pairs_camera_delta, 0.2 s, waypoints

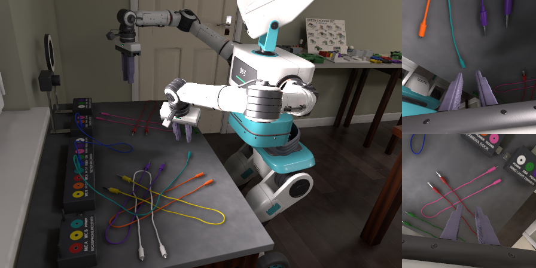R -322 -244 1331, -9 87 48, -68 -40 61, 30. L -65 13 1127, 3 56 83, -97 -19 16, 30. Base. Camera 1370, 9 -88 -47

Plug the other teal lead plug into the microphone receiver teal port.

R: position x=+0 y=+0 z=+0 | L: position x=+20 y=+16 z=+27 rotation rx=+6.2 ry=-4.0 rz=-3.7 | base forward=+0 left=+0 turn_left=+0.0
